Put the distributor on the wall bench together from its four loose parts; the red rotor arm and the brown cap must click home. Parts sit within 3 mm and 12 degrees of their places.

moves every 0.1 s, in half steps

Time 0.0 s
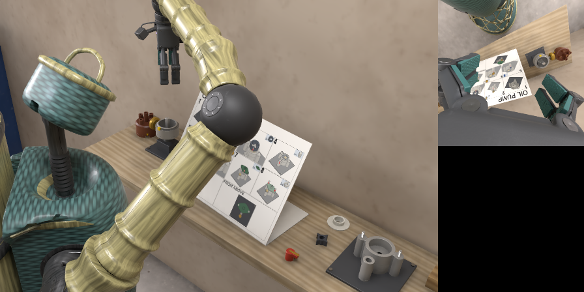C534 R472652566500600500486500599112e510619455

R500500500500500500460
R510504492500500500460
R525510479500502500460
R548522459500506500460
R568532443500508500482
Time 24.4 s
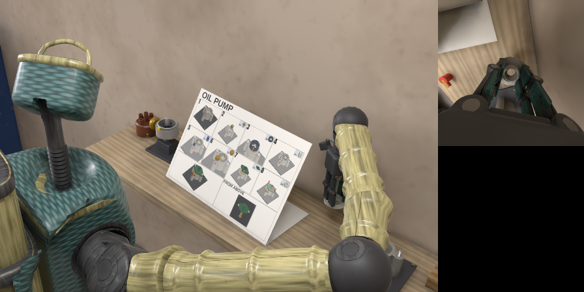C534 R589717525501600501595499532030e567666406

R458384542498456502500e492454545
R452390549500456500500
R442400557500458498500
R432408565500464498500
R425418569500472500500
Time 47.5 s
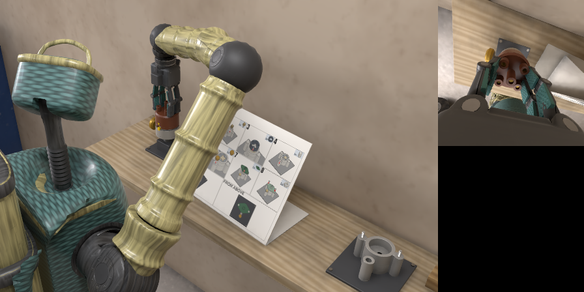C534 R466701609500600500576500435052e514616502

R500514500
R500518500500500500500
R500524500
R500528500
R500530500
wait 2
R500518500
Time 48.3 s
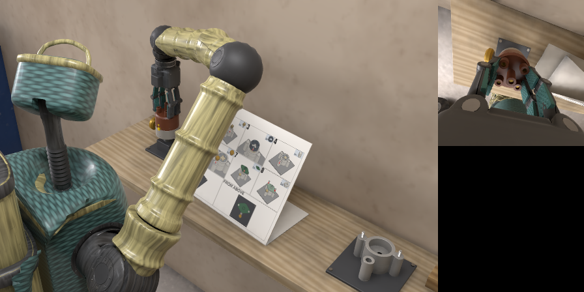C534 R466702609500600501576500435052e514617503

R500506500
R500500500
R500496500
hold
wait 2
R500496500500500500516
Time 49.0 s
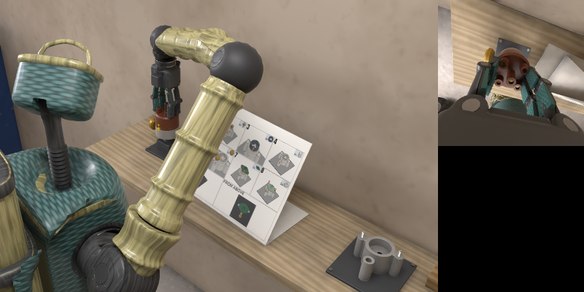C534 R466702609500600500576500435052e514617502

hold
hold
hold
R500488500
R500466500
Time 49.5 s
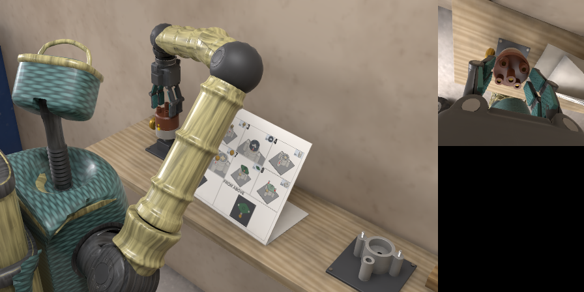C534 R466699609500600500576500435068e514616502

R500438500
R498414500
R498402500
R500402500e505500495
R500416500e510506500
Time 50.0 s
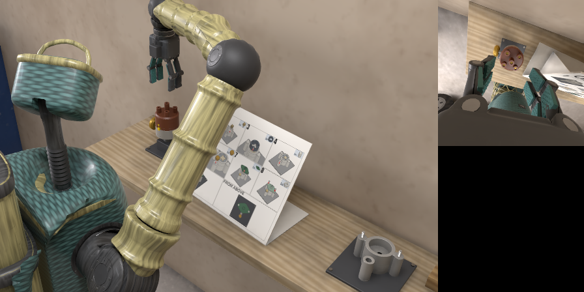C534 R466675609500600501576501435068e512614498

R502442500
R498464500
R498484502
R502498502
hold
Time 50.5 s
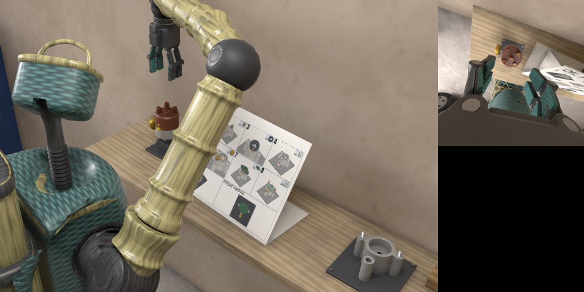C534 R466669610500600500576500435068e512613498

hold
hold
hold
hold
hold
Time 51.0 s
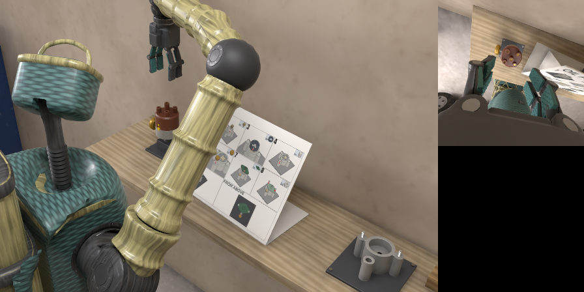C534 R466669610500600500576500435068e512614498

hold
hold
hold
hold
hold
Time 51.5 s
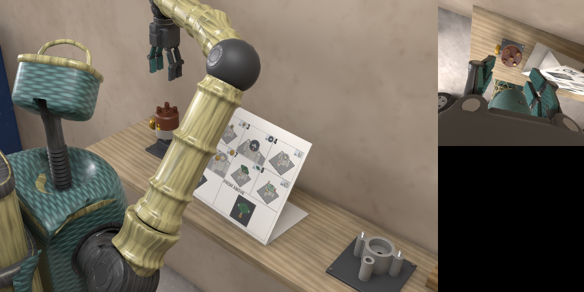C534 R466669610500600500576500435068e512614498

done
